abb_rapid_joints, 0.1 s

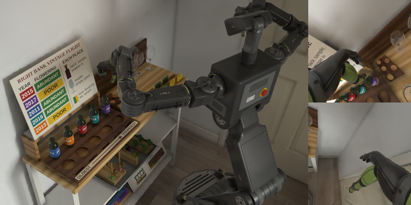R joints 102 78 -60 129 -96 105 -119, 365 -331 331, 0 0 -100, 96 -27 0, 96, tips 15 -12 123, 21 106 124, 4 106 125, -13 107 122, -28 104 102. L joints 108 79 -99 108 66 -71 45, 491 427 222, 3 7 -100, -97 -24 -4, 42, tips 15 -18 125, 24 -75 125, 6 -75 126, -10 -41 65, -21 -39 59. Torso joints 432. Base. Camera -748 1101 1256, 60 -47 -65, -59 -81 4
T_ROB_R: MoveAbsJ [101.6,78.3,-60.2,129.4,-96.3,104.6,-118.7], vmax, fine, tool0;
T_ROB_R: g_MoveTo 96.0;
T_ROB_R: Set_thumb [15.0,-12.0,123.1];
T_ROB_R: Set_index [21.1,105.7,124.2];
T_ROB_R: Set_middle [4.0,106.3,125.3];
T_ROB_R: Set_ring [-12.5,106.7,121.6];
T_ROB_R: Set_little [-28.1,104.4,102.2];
T_ROB_L: MoveAbsJ [108.5,79.0,-98.9,108.0,66.3,-71.2,45.3], vmax, fine, tool0;
T_ROB_L: g_MoveTo 42.1;
T_ROB_L: Set_thumb [15.2,-18.2,124.6];
T_ROB_L: Set_index [23.9,-75.3,125.4];
T_ROB_L: Set_middle [6.3,-75.4,125.6];
T_ROB_L: Set_ring [-9.9,-40.8,65.5];
T_ROB_L: Set_little [-20.9,-38.6,59.2];
Set_torso [431.6];
Set_base [0.0,0.0,0.0];

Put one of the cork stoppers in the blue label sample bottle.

T_ROB_L: MoveAbsJ [104.6,77.9,-99.8,105.9,68.7,-63.0,38.8], vmax, fine, tool0;
T_ROB_L: g_MoveTo 42.2;
T_ROB_L: Set_thumb [15.5,-18.3,124.6];
T_ROB_L: Set_index [23.9,-74.7,125.3];
T_ROB_L: Set_middle [6.3,-75.5,125.6];
T_ROB_L: Set_ring [-9.9,-40.0,65.8];
T_ROB_L: Set_little [-20.5,-38.7,59.1];
Set_base [-0.1,0.1,0.0];
